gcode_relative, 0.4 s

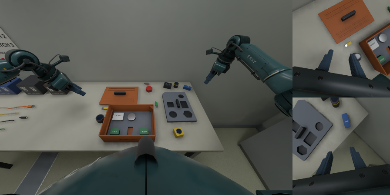R 599 -372 149, 10 15 -98, 82 -57 0, 46. L 477 332 168, 30 -31 -90, -70 -71 1, 43. Base. Head 0 46. Camera 110 0 497, 70 0 -72, 0 -100 0

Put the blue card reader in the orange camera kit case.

T1 G91 G1 X0.0 Y-0.6 Z-0.4
M100 (base) 32.8 18.7 0.0
